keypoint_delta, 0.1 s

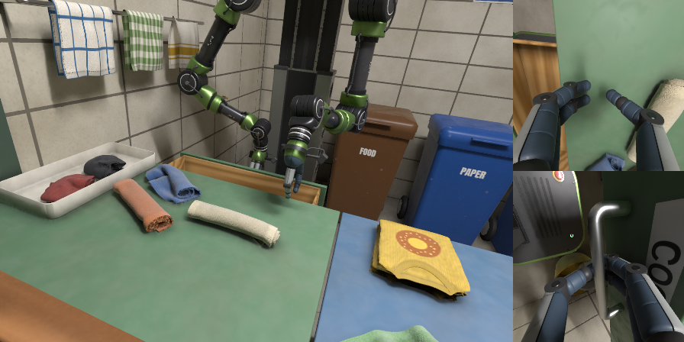R 34 590 1136, -17 89 -43, -32 -46 -83, 0, tips 0 -3 142, 12 0 144, -12 1 144. L 131 398 732, 1 100 0, -36 1 -93, 22, tips 0 20 146, 12 -19 147, -12 -19 146. Base. Camera 1273, 4 43 90, 100 -8 0

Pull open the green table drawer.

R502496504501501503500501503t500522486i500482489m500485491 L500500500502500505499500496t500500499i500500500m500500500
